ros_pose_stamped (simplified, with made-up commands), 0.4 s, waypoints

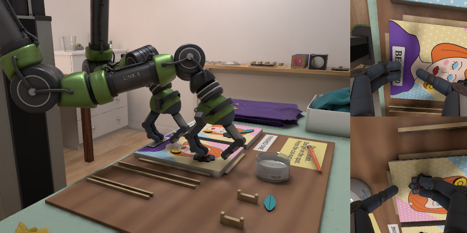R 540 68 815, 0 0 -100, -100 -2 0, 38, tips 0 -28 129, 12 27 130, -12 26 130. L 375 116 810, 0 0 -100, 100 1 0, 27, tips 0 22 129, 12 -22 131, -12 -22 131. Base. Camera 807 -587 1101, -48 84 -25, 87 50 0
right_pose: {position: {x: 0.5402, y: 0.0683, z: 0.8151}, orientation: {x: 0.715, y: -0.699, z: 0.000, w: 0.003}}
right_gripper: {position: 0.0377}
right_thumb: {thumb_x: 0.0000, thumb_y: -0.0280, thumb_z: 0.1292}
right_index: {index_x: 0.0115, index_y: 0.0273, index_z: 0.1305}
right_middle: {middle_x: -0.0115, middle_y: 0.0265, middle_z: 0.1305}
left_pose: {position: {x: 0.3749, y: 0.1160, z: 0.8102}, orientation: {x: -0.705, y: -0.709, z: -0.001, w: 0.001}}
left_gripper: {position: 0.0271}
left_thumb: {thumb_x: 0.0000, thumb_y: 0.0223, thumb_z: 0.1291}
left_index: {index_x: 0.0115, index_y: -0.0219, index_z: 0.1306}
left_middle: {middle_x: -0.0115, middle_y: -0.0219, middle_z: 0.1305}
base: {forward: 0.0000, left: 0.0000, turn_left: 0.000}

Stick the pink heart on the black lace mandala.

right_pose: {position: {x: 0.5408, y: 0.0675, z: 0.8088}, orientation: {x: 0.715, y: -0.699, z: 0.001, w: 0.001}}
right_gripper: {position: 0.0395}
right_thumb: {thumb_x: 0.0000, thumb_y: -0.0281, thumb_z: 0.1288}
right_index: {index_x: 0.0115, index_y: 0.0280, index_z: 0.1304}
right_middle: {middle_x: -0.0115, middle_y: 0.0275, middle_z: 0.1310}
left_pose: {position: {x: 0.3748, y: 0.1158, z: 0.8042}, orientation: {x: -0.705, y: -0.709, z: -0.002, w: 0.001}}
left_gripper: {position: 0.0278}
left_thumb: {thumb_x: 0.0000, thumb_y: 0.0225, thumb_z: 0.1287}
left_index: {index_x: 0.0115, index_y: -0.0219, index_z: 0.1305}
left_middle: {middle_x: -0.0115, middle_y: -0.0219, middle_z: 0.1304}
